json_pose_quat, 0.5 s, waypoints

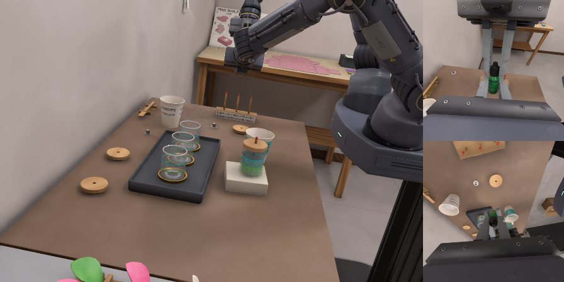R 502 -66 241, 0 48 -88, -99 13 7, 18. L 502 -53 208, 5 -88 -47, -100 -4 -2, 19. Base. Camera 485 1176 462, 6 -92 -39, -99 -12 12
{"right": {"position": [0.502, -0.066, 0.241], "rotation": [0.162, -0.634, 0.732, 0.188], "gripper": 0.018}, "left": {"position": [0.502, -0.053, 0.208], "rotation": [0.349, 0.616, -0.597, 0.377], "gripper": 0.019}, "base": [0.000, 0.000, 0.000]}

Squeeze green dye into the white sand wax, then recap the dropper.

{"right": {"rotation": [0.237, -0.919, 0.304, 0.080], "gripper": 0.010}, "left": {"position": [0.500, -0.054, 0.209], "rotation": [0.403, 0.582, -0.629, 0.321], "gripper": 0.014}}
